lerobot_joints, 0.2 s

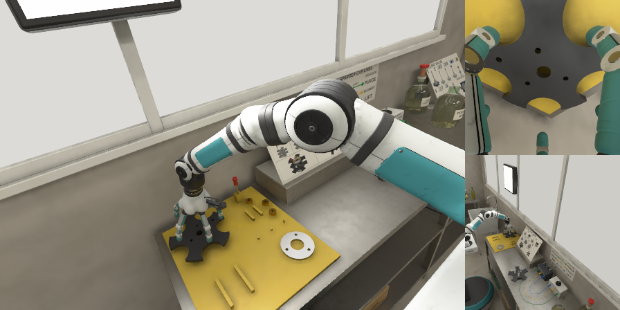R joints -24 54 67 0 47 -50, 727 297 920, 19 8 -98, 27 95 13, 151, tips 0 -83 147, 79 -25 147, 49 68 147, -49 68 147, -79 -25 147. Torso joints 701. Base. Camera 105 424 1489, 78 -39 -48, -52 -84 -16
{"j1.pos": -24.0, "j2.pos": 54.3, "j3.pos": 66.7, "j4.pos": -0.1, "j5.pos": 47.0, "j6.pos": -49.5, "grip.pos": 95, "thumb_x.pos": 0.0, "thumb_y.pos": -82.9, "thumb_z.pos": 147.0, "index_x.pos": 79.5, "index_y.pos": -25.4, "index_z.pos": 146.9, "middle_x.pos": 48.7, "middle_y.pos": 67.7, "middle_z.pos": 146.8, "ring_x.pos": -49.2, "ring_y.pos": 67.7, "ring_z.pos": 146.8, "little_x.pos": -78.7, "little_y.pos": -25.5, "little_z.pos": 146.8, "t1.pos": 701.0, "forward.pos": 0.0, "left.pos": 0.0, "turn_left.pos": 0.0}

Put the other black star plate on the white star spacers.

{"j1.pos": -23.9, "j2.pos": 63.7, "j3.pos": 51.7, "j4.pos": 0.1, "j5.pos": 60.0, "j6.pos": -49.6, "grip.pos": 95, "thumb_x.pos": 0.0, "thumb_y.pos": -82.8, "thumb_z.pos": 147.0, "index_x.pos": 79.4, "index_y.pos": -25.4, "index_z.pos": 146.9, "middle_x.pos": 48.5, "middle_y.pos": 67.6, "middle_z.pos": 146.9, "ring_x.pos": -49.2, "ring_y.pos": 67.5, "ring_z.pos": 146.9, "little_x.pos": -78.5, "little_y.pos": -25.2, "little_z.pos": 146.8, "t1.pos": 701.0, "forward.pos": -0.1, "left.pos": -0.1, "turn_left.pos": 0.0}
